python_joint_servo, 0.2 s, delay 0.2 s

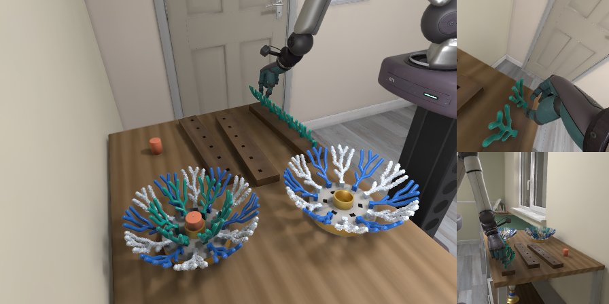R joints 47 44 -1 117 39 -22 3, 366 -375 68, 22 1 -97, 4 -100 0, 11, tips 15 29 125, 15 65 125, 6 44 75, -10 40 66, -22 39 60. Torso joints 730. Base. Camera 810 531 508, -25 -78 -57, -94 34 -6
arm.servo_j([0.820, 0.762, -0.019, 2.045, 0.685, -0.380, 0.047])
arm.gripper.move(0.011)
arm.move_thumb(0.015, 0.029, 0.125)
arm.move_index(0.015, 0.065, 0.125)
arm.move_middle(0.006, 0.044, 0.075)
arm.move_ring(-0.010, 0.040, 0.066)
arm.move_little(-0.022, 0.039, 0.060)
torso.move(0.730)
base.move(0.000, 0.000, 0.000)

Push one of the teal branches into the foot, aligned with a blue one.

arm.servo_j([0.843, 0.830, 0.018, 2.019, 0.663, -0.429, 0.065])
arm.gripper.move(0.000)
arm.move_thumb(0.015, 0.037, 0.125)
arm.move_index(0.016, 0.057, 0.126)
